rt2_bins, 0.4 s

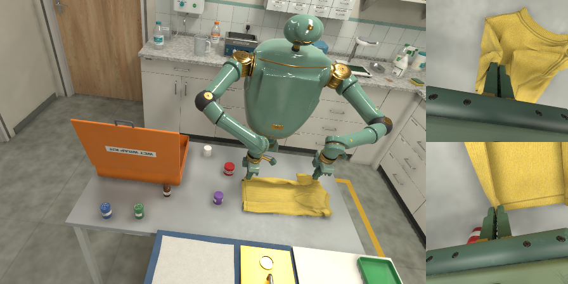R 422 -147 56, -8 0 -100, 100 3 -8, 4. L 418 161 100, -10 -2 -99, 99 5 -10, 2. Base. Camera 1326 -366 941, -79 3 -62, -5 99 11

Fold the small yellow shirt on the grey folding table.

0 141 129 122 128 143 130 253 157 129 113 128 143 131 251 128 128 128
